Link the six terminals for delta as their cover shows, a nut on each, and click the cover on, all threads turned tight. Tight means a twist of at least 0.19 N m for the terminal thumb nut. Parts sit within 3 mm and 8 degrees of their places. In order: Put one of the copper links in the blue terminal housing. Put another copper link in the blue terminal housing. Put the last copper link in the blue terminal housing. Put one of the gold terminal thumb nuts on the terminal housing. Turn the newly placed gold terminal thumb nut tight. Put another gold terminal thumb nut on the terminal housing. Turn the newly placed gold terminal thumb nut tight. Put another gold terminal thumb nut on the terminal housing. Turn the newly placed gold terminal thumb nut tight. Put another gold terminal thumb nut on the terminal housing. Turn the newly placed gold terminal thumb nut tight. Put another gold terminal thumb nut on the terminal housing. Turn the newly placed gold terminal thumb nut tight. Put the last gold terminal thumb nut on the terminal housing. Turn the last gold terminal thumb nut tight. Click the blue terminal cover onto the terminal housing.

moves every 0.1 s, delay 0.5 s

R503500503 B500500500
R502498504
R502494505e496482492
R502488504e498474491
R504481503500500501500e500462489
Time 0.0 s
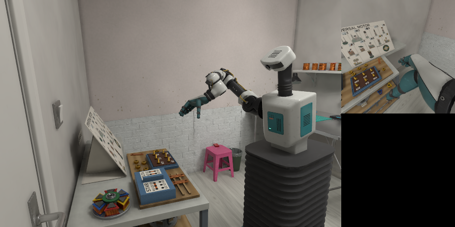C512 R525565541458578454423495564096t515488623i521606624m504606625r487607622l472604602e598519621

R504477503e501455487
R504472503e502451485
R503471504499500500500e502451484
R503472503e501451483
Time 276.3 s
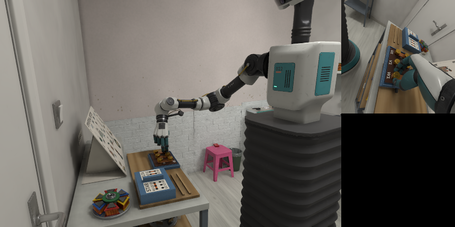C512 R490603513500600500485500401017t514531624i524563626m506564625r490540559l479540553e565550558

R501499498500548501500
R501499498501552501500t504510498r499502499
R501498498501556500500
R501498498501561500500
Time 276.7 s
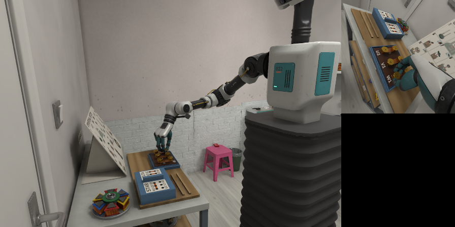C512 R490603513501600500432500426017t514531624i524563626m506563625r490540557l478541552e575545568

R500499498500564500500
R500499498501564500500
R500499498501564499500
R500499498501564499500
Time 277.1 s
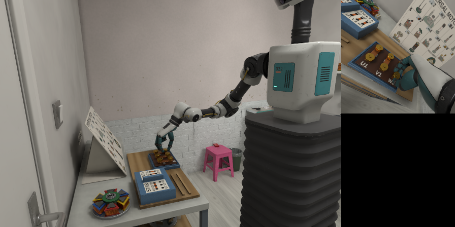C512 R490603513500600499402500481017t515531624i524563626m506563625r490542556l478542551e584559559

R500499498500564499500
R500498498501561499500t502508498i499494498m500497499
R500498498501543499500t501503499i499498499m500499499
R500498498501520499500t500499500i500501500m500501500
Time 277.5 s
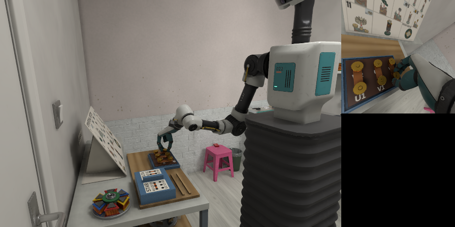C512 R490603513499600499419500559017t515531624i524563626m506563625r490543556l478542551e585577527

Rt501497500i500503500m500503500
R501498499500499500500t501495500i500505500m500505500
R501497499500481500500t500492500i500509500m500508500r500499502l500500502
R502496499500460500500t500494500i500506500m500506501r500498506l500499504
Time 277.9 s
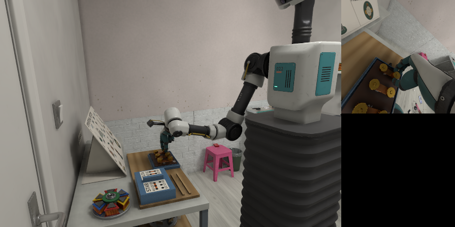C512 R490603512499600499487501599017t515531624i524563626m506563625r490543556l478542551e572576506

R503496500501446500500m500502501r500499504l501498506
R503497501501442501500r500499503l501499504
R502498501500441501500i500499500r501498503l500500503
R501498500500441500500r501498504l500500502
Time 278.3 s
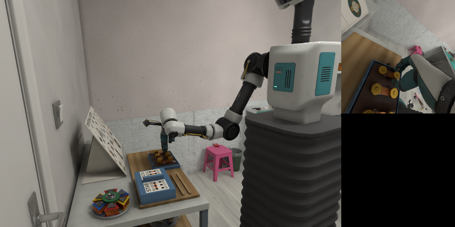C512 R490603512500600499493501600026t516527624i524567626m506568624r490543556l478542551e568574504

R501498499500441500500
R501498499500441500500r500501503l501499502
R501498499499441500500
R501498499499442500500
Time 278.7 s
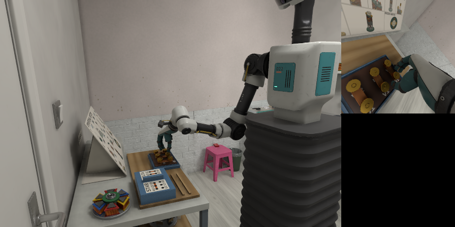C512 R490602512500600500431500572035t515522624i524572626m506571625r490541561l478540557e580578514

R500498499499447500500
R500498499499452500500
R499498499499455500500
R499499500500457500500
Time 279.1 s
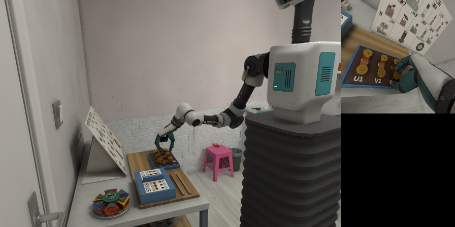C512 R491602513500600501400500502034t515522624i524571626m506571625r491540565l479539559e587571542

R498498501500458500500t500503500i500498500m500498500
R498499501500457500500t500504499i499497499m500498499r500500499
R499498500500455500500t500502500i500498500m500498500r499500500
R500499498500452500500t500503500i500498500m500498500
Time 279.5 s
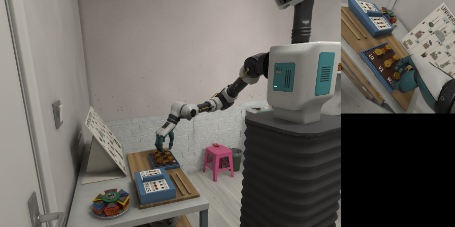C512 R491602513500600500422500437034t515522624i524571626m506571625r490540566l479539560e580550566

R500499498500447500500t499501500i500498500m500497500
R500499498499452499500t499503500i500495500m500495500
R500499498500470499500t500503500i500495500m500495500
R501499499i500495500m500495500
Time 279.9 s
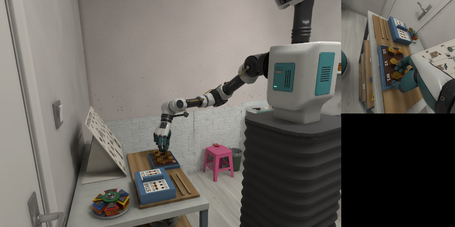C512 R490602513499600501468500405029t516525624i524569625m506569625r490540566l479539560e571545566

Rt500503500i500496500m500496500
Rt500502500i500499500m500499500
Rt500506499i499497499m500498499r500500498l500500498
Rt501507498m500498498r500500497l501500497
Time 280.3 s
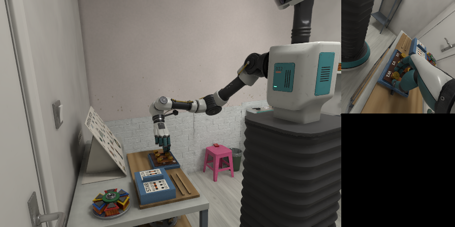C512 R490602513500600499530499405024t515527624i524565625m506565625r490540566l479539560e559553550

Rt501510497i499495498m500496497
Rt502513496i499493497m500494497r500500497l501501497
R501499500500508500500r500500497
R501499500500524500500t501514496i499491498m500493498l500500498
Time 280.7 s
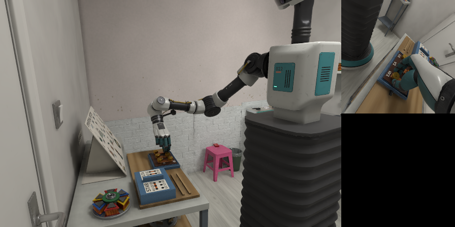C512 R490602513500600500534500406020t515528624i524563626m506563626r490540566l479539560e557554546

R502499500500538500500r500501497l500500498
R502499500500545501500t502516495i498490497m500492497l500500498
R502499500500546501500t503518494m499490496r500501497l500501498
R501500499499545500500t504520493i498489496m499489495l500501498
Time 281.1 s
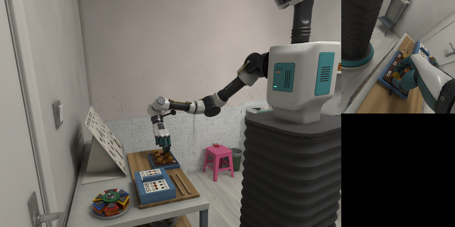C512 R490603513500600500534500406018t515530624i524563625m506562624r490540562l479540556e557554546

R501500499499544500500t505519494r500501498l500501498
R501500499500543500500m500489496
R502500499500542500500r500501499l500501499
R502500499500543500500
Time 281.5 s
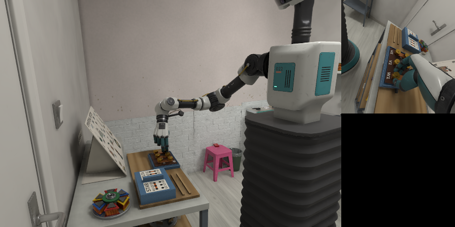C512 R490603513500600500486500401017t513530623i524562625m506563625r490541559l478540553e565550558

R502500499500544501500
R501500499500546500500r500502499
R501500498500543500500
R501500498501536500500
